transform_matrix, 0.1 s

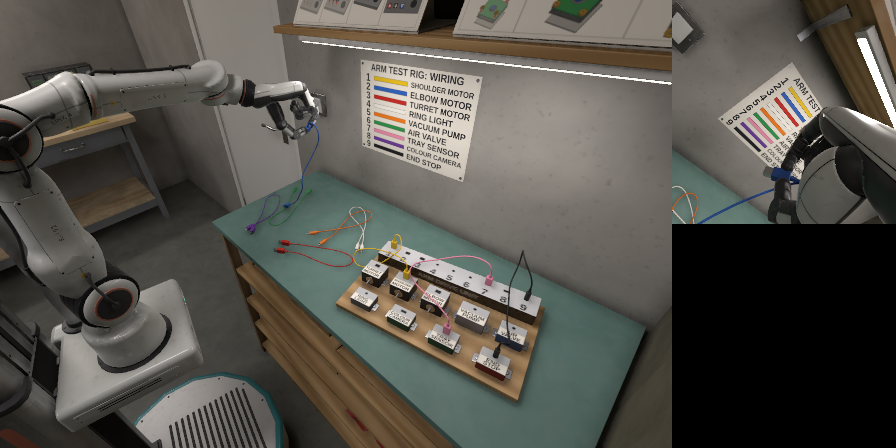R 676 143 372, 44 -26 -86, 90 12 43, 1, tips 24 51 154, 26 81 155, 9 64 89, -14 60 80, -31 60 72. Base. Camera 275 -701 731, 38 70 -60, 85 -52 -7
matrix: 0.006 0.896 0.443 0.676 0.958 0.122 -0.260 0.143 -0.287 0.426 -0.858 0.372; gripper: 0.001; thumb: 0.024 0.051 0.154; index: 0.026 0.081 0.155; middle: 0.009 0.064 0.089; ring: -0.014 0.060 0.080; little: -0.031 0.060 0.072
base: 0.000 0.000 0.000

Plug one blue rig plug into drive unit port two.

matrix: 0.165 0.904 0.394 0.687 0.974 -0.086 -0.210 0.105 -0.157 0.418 -0.895 0.353; thumb: 0.028 0.071 0.144; index: 0.030 0.063 0.145
